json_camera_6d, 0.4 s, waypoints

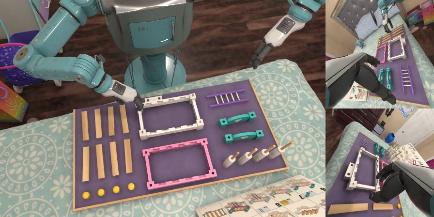R -121 -15 807, 4 45 89, 96 25 -16, 45, tips 15 14 125, 24 74 126, 6 75 125. L 344 -182 736, 4 45 89, 73 -62 28, 96, tips 15 12 123, 24 -105 124, 6 -106 125. Base. Camera 876, -3 -45 -89
{"right": {"position": [-0.121, -0.015, 0.807], "rotation": [0.292, -0.858, 0.423, 0.956, 0.245, -0.163], "gripper": 0.045, "thumb": [0.015, 0.014, 0.125], "index": [0.024, 0.074, 0.126], "middle": [0.006, 0.075, 0.125]}, "left": {"position": [0.344, -0.182, 0.736], "rotation": [-0.678, -0.646, 0.352, 0.735, -0.618, 0.281], "gripper": 0.096, "thumb": [0.015, 0.012, 0.123], "index": [0.024, -0.105, 0.124], "middle": [0.006, -0.106, 0.125]}, "base": [0.000, 0.000, 0.000]}

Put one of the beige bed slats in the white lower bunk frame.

{"right": {"position": [-0.165, 0.018, 0.891], "rotation": [-0.165, -0.879, 0.448, 0.986, -0.162, 0.044], "gripper": 0.037, "thumb": [0.015, 0.020, 0.124], "index": [0.024, 0.071, 0.126], "middle": [0.006, 0.071, 0.125]}, "left": {"position": [0.344, -0.182, 0.736], "rotation": [-0.678, -0.645, 0.352, 0.734, -0.618, 0.280], "gripper": 0.096, "thumb": [0.015, 0.012, 0.123], "index": [0.023, -0.106, 0.124], "middle": [0.006, -0.106, 0.125]}, "base": [0.000, 0.000, 0.000]}
